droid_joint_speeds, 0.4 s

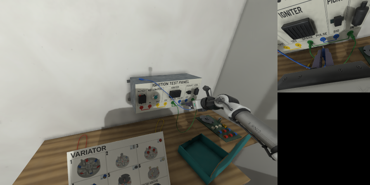R joints 95 102 -83 88 -55 42 -26, 780 -382 304, 83 17 -52, 21 -98 0, 12. Torso joints 667. Base. Camera 262 -6 633, 91 -6 -41, -7 -100 0

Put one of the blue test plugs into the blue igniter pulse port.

[0.02, 0.02, -0.06, 0.02, 0.05, -0.05, -0.05, 1.00, 0.001, 0.000, 0.000, 0.000]
